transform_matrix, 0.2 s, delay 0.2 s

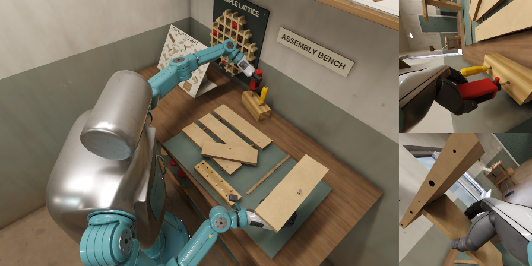R 571 -85 212, 77 63 0, 63 -77 0, 59, tips 15 8 124, 23 83 125, 6 83 125. L 606 618 204, 69 27 -67, -37 93 0, 36, tips 17 -21 124, 24 -72 125, 7 -71 125. Base. Camera 285 -400 959, 1 64 -77, 100 -2 0
right matrix: 0.000 0.635 0.773 0.571 0.002 -0.773 0.635 -0.085 1.000 0.001 -0.001 0.212; gripper: 0.059; thumb: 0.015 0.008 0.124; index: 0.023 0.083 0.125; middle: 0.006 0.083 0.125
left matrix: -0.622 -0.367 0.692 0.606 -0.244 0.930 0.274 0.618 -0.744 0.002 -0.668 0.204; gripper: 0.036; thumb: 0.017 -0.021 0.124; index: 0.024 -0.072 0.125; middle: 0.007 -0.071 0.125
base: 0.000 0.000 0.000

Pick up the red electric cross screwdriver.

right matrix: 0.000 0.635 0.773 0.571 0.001 -0.773 0.635 -0.086 1.000 0.001 -0.001 0.213; gripper: 0.045; thumb: 0.019 0.049 0.115; index: 0.022 0.063 0.122; middle: 0.006 0.063 0.121
left matrix: -0.620 -0.366 0.694 0.606 -0.245 0.930 0.272 0.617 -0.745 -0.001 -0.667 0.213; gripper: 0.021; thumb: 0.020 -0.057 0.111; index: 0.021 -0.052 0.120; middle: 0.006 -0.053 0.118
